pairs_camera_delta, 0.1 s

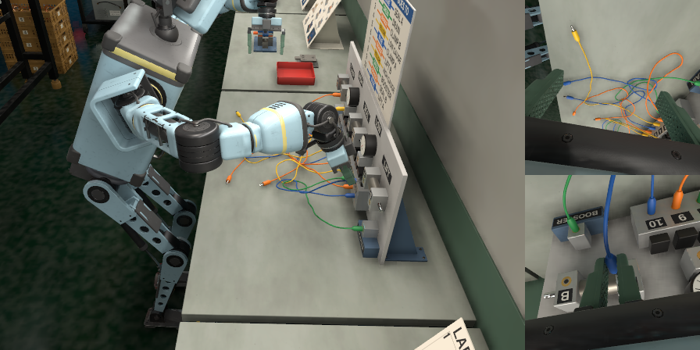R 234 8 1215, 46 71 53, 1 -60 80, 12. L 12 -473 1736, -3 96 29, 100 3 0, 110. Base. Camera 912, 2 -80 -60

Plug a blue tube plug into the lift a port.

R: position x=+2 y=-2 z=+12 rotation rx=-0.1 ry=-0.4 rz=+0.4 grip=-12 | L: position x=+0 y=+0 z=+0 | base forward=+0 left=+0 turn_left=+0.0
